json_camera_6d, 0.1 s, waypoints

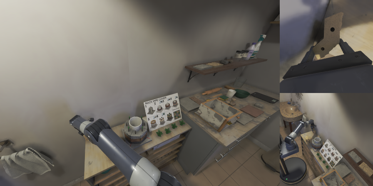R -441 367 828, 7 74 67, 91 22 -34, 80. Base. Camera 829, 0 -84 -54
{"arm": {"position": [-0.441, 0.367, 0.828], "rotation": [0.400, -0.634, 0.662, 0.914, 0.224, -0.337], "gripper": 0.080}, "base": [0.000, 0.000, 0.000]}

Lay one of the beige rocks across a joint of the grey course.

{"arm": {"position": [-0.421, 0.318, 0.796], "rotation": [0.400, -0.631, 0.664, 0.914, 0.226, -0.336], "gripper": 0.063}, "base": [0.000, 0.000, 0.000]}
